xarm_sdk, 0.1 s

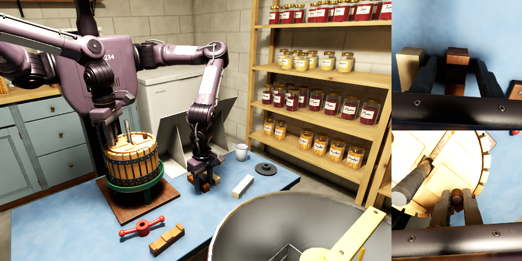R 327 -59 252, 0 -1 -100, 71 -70 1, 16. L 463 204 26, 0 0 -100, 4 -100 0, 52. Base. Camera 1048 -224 584, -75 52 -41, 59 81 -5
right.set_servo_cartesian([327.5, -59.2, 252.1, 179.5, 0.1, 45.4])
right.set_gripper_position(124)
left.set_servo_cartesian([462.9, 204.0, 26.1, 179.9, -0.3, 2.5])
left.set_gripper_position(402)
base.move(0.0, 0.0, 0.0)

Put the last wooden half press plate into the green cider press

right.set_servo_cartesian([327.8, -59.3, 243.5, 179.4, -0.3, 45.9])
right.set_gripper_position(0)
left.set_servo_cartesian([462.9, 204.1, 25.9, 179.9, -0.2, 2.5])
base.move(0.0, -0.1, 0.0)
